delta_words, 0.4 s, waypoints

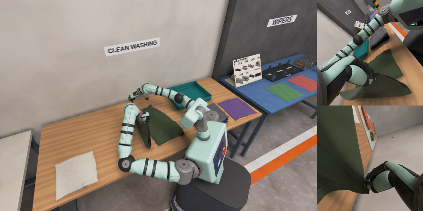R -253 888 1111, -31 88 37, -92 -17 -36, 0, tips 13 35 103, 18 47 105, 4 45 104. L -98 791 740, 0 100 0, -63 0 -77, 0, tips 13 -36 103, 19 -46 105, 3 -46 105. Base. Camera 1064, -1 65 76, 100 2 0

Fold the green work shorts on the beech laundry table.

R right 4 down 1 away 2 tipnear 1t504527485i498481491m500493496 L right 10 up 1 away 5 tipleft 1t501489496i499510496m500503499 B500500500
